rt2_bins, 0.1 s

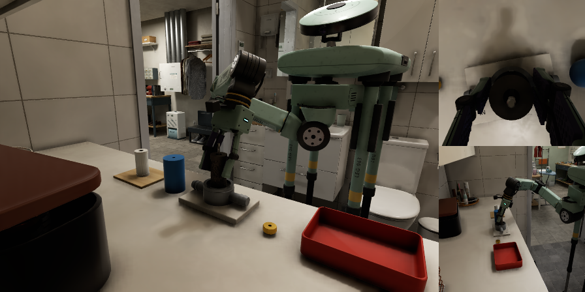R 706 -18 100, 41 -1 -91, -4 -100 0, 52. Base. Camera 1092 362 297, -69 -67 -26, -70 72 0

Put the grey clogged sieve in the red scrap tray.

0 128 128 128 128 128 128 191 128 128 128
